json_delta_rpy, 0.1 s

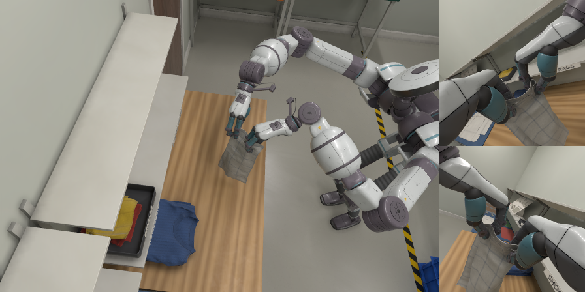R 935 5 1157, 18 33 -93, 62 69 37, 0, tips 21 49 153, 30 67 155, 6 67 154. L 890 81 1158, 38 -3 -92, -91 -18 -37, 0, tips 20 -51 152, 30 -69 154, 6 -67 153. Base. Camera 1257 766 2194, -19 -55 -81, -97 23 7

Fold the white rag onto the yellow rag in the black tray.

{"right": {"position": {"x": -0.8, "y": 7.5, "z": -0.4}, "rotation": {"roll": -0.1, "pitch": 0.6, "yaw": 2.2}}, "left": {"position": {"x": -3.5, "y": 5.3, "z": -0.4}, "rotation": {"roll": -0.5, "pitch": 0.6, "yaw": 2.4}}}
